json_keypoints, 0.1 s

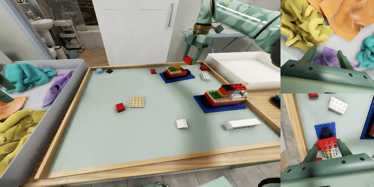R 621 -397 119, 0 1 -100, -100 -9 0, 62. L 560 376 116, 0 0 -100, 91 41 0, 69. Base. Head -14 46. Camera 218 -20 353, 67 -17 -72, -25 -97 0
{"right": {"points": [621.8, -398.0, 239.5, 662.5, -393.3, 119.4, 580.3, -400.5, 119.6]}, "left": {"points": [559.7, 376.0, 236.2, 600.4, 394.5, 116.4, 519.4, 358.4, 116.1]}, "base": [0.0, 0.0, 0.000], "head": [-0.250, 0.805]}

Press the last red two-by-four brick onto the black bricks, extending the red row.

{"right": {"points": [624.9, -404.6, 213.7, 661.5, -404.5, 93.8, 588.9, -405.1, 93.7]}, "left": {"points": [560.1, 376.0, 235.9, 600.7, 394.6, 116.0, 519.7, 358.5, 115.8]}, "base": [-0.1, 0.0, 0.000]}
